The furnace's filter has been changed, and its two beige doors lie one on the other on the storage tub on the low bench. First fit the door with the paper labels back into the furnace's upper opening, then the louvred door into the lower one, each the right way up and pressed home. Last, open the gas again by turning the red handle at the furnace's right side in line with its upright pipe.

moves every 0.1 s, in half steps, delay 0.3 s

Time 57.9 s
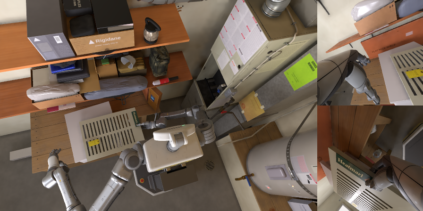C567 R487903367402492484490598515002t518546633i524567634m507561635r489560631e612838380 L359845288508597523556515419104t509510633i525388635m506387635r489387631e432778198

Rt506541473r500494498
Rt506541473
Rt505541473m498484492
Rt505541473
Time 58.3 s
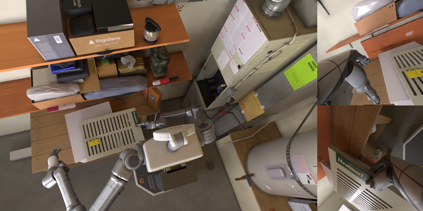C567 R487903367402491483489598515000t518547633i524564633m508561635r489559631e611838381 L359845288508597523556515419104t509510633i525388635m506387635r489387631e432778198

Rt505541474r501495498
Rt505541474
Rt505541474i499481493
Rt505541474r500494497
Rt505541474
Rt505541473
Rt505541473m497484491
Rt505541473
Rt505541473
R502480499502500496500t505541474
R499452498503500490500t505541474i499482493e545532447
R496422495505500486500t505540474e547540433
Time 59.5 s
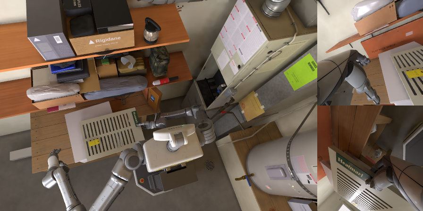C567 R487903367402491483489598515000t518547633i523564633m509561635r489559631e611838381 L359845288508597523556515419104t509510633i525388635m506387635r489387631e432778198

R494398495506500482500t505540474m497483491
R488384497506500482500t505540474
R482378496506500482500t505540474
R478380494506502482500t505540474m495481490
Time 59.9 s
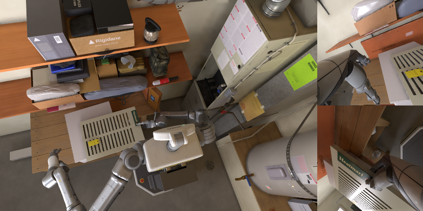C567 R487892366402499482496599517000t518548633i525564634m509561635r489558630e618842373 L359845288508597523556515419104t509510633i525388635m506387635r489387631e432778198

R473380491506500482500t505540474
R466384486505500481500t505540474
R461386482505498481500t505540474m499483491
R455386482504498482500t505540474i497483493
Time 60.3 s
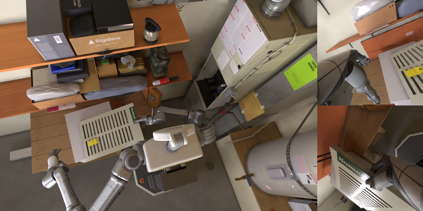C567 R483871366402512483509598520000t518548633i525564634m509562635r489558630e616844372 L359845288508597523556515419104t509510633i525388635m506387635r489387631e432778198

R451390480502498480500t505540474
R454390477506500478500t505540474e360410571
R463386475509500475500t505540474r500493497e362366587
R474382477510500474500t504540474e368330585
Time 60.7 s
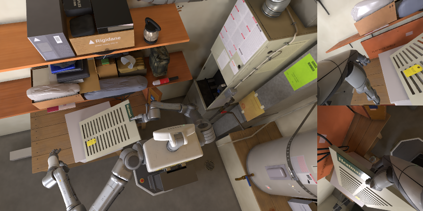C567 R474846363406529484525594524000t518548633i524564634m506562635r489559631e595838383 L359845288508597523556515419104t509510633i525388635m506387635r489387631e432778198

R483380475509502473500t504539474e376310566
R493380475509504470500t504539474m500482490e389300543
R499380476510504467500t504539474e405294521
R501384479511504466500t504539475m498481490e420294499
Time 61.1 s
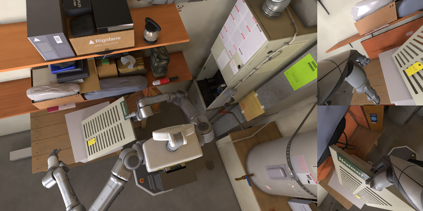C567 R467824359413548487542585530000t518548633i523564634m506562635r489559631e567812399 L359845288508597523556515419104t509510633i525388635m506387635r489387631e432778198

R501390482511504466500t504539475m495479489e437302478
R499404486510502467500t504539475e452324464
R500418490508502468500t504539475m498481490e463352455
R502432496506500472500t504540474e473380455
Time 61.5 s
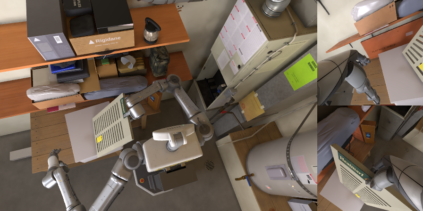C567 R467802355428569495563569535000t518548633i524564634m507562635r489558630e546770404 L359845288508597523556515419104t509510633i525388635m506387635r489387631e432778198

R504448499507500477500t504540475m496480489e480408458
R506452501507498479500t504540474m495479488e485420458
R507456499505498481500t504540474i499484494e485432458
R512456499505498481500t504540474e487436457
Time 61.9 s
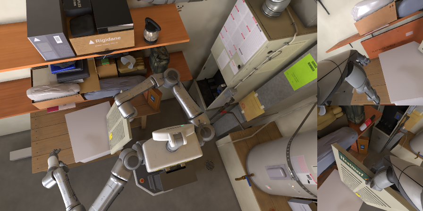C567 R467789353445583500577551538000t518547633i524564633m510562636r489557630e538738396 L359845288508597523556515419104t509510633i525388635m506387635r489387631e432778198

R514456499508496481500t504540474m499481489e491436456
R516454501506494482500t504541474e494438456 L503488498e501512502
R518452504505494484500t504541474e496450462 L503476498e506524501
R532448508507490487500t504541474i497485494m499480489r500495498e515446473 L504468499e508530501
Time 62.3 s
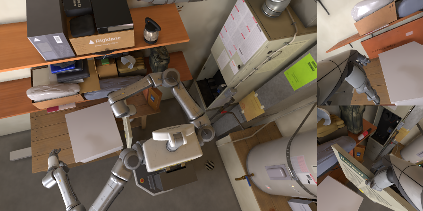C567 R468781354462592504585533542000t518547633i525564634m506562635r489557630e535723387 L359845288508597523556515419104t509510633i525388635m506387635r489387631e432778198

R554442514507486489500t504540474m498480489e540430479 L503464500e508534501
R578438518505484494500t504540474m500482490r500494497e568414483 L504460499e506534505
R596440522504484495500t504540474i498484493m502485492r500495498e589406481 L508460497e505534506
R604444526504482495500t504540474i498483493e600410478 L506460498e502534509
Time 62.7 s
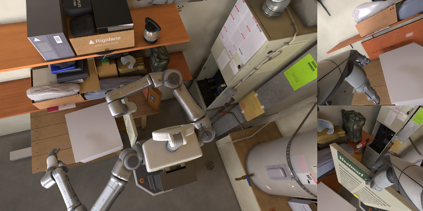C567 R473773356474596506585519549000t518547633i525564634m503560634r489558630e536711380 L359841288508597523556515419104t509510633i525388635m506387635r489387631e434781198

R604446526504480495500t506541473i497479490m502487494r500497499e604420475 L504462499e499534511
R601448525504482495500t506541473e604440480 L502466499e496528511
R598448525505484496500t506541473e603462496 L499470498e496518508
R598452525505486496500t506541473m501486493r500499500e605480507 L500480497e496510505
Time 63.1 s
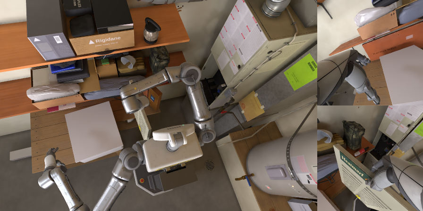C567 R490764361476597506580516559000t518547633i524564634m503560634r489556629e555693378 L359833288508597523556515419104t509510633i525388635m506387635r489387631e436788198

R599454527506486498500t506541473r500500501e607490508
R605456527506490498500t506541473e615486489
R608458528504492499500t506541473r500502501e621486477
R608460525504494499500t506541473r500503501e618498479
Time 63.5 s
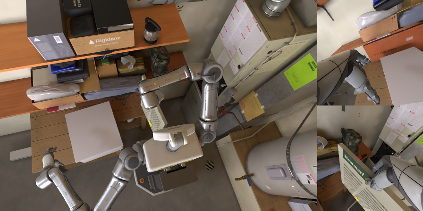C567 R513754367478597506571512569000t518547633i520564633m505559635r489555629e579683377 L359828288508597523556515419104t509510633i525388635m506387635r489387631e436793200

R608464525506496498500t506541473r500502500e614512487 L503496498
R606468526t506541473e611524487
R605470527504500499500t506541473r500498499e613532483
R603474529t505541473r500496498e614532464
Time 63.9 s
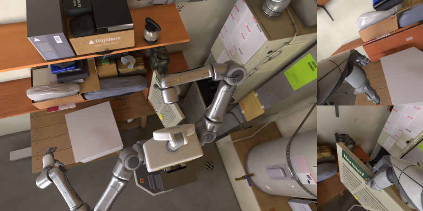C567 R535747373478597507566510574000t518547633i520564633m504560635r489558631e606682375 L359827288508597523556515419104t509510633i525388635m506387635r489387631e436793200

R606478526504502499500t505541473e614534454
R608482525506504501500t505541473e608546456
R611484528507506499500t505541473e602558461
R609490529507508499500t505541473e595566462
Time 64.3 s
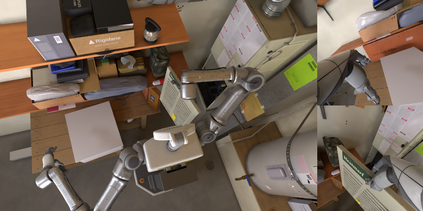C567 R555744379478597508566508575000t518547633i520564633m504559634r489556630e632689371 L359827288508597523556515419104t509510633i525388635m506387635r489387631e436793200

R607492530506510501500t505541473e586570458
R606494529504510499500t505541473e581572455
R608494528504512499500t505541473e575574449
R606494526506512501500t505541473
